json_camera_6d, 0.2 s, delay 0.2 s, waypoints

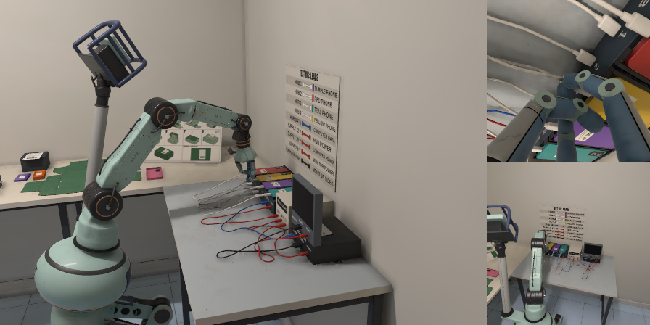R 22 72 1897, 15 93 33, 96 -22 19, 11, tips 0 28 102, 6 -2 143, -6 -3 143. Base. Camera 710, -2 -95 -30
{"arm": {"position": [0.022, 0.072, 1.897], "rotation": [-0.254, -0.282, 0.925, 0.955, -0.223, 0.194], "gripper": 0.011, "thumb": [0.000, 0.028, 0.102], "index": [0.006, -0.002, 0.143], "middle": [-0.006, -0.003, 0.143]}, "base": [0.000, 0.000, 0.000]}

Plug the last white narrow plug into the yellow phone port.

{"arm": {"position": [0.032, 0.069, 1.899], "rotation": [-0.250, -0.283, 0.926, 0.956, -0.222, 0.191], "gripper": 0.000, "thumb": [0.000, 0.027, 0.100], "index": [0.001, 0.000, 0.142], "middle": [-0.001, 0.001, 0.142]}, "base": [0.000, 0.000, 0.000]}
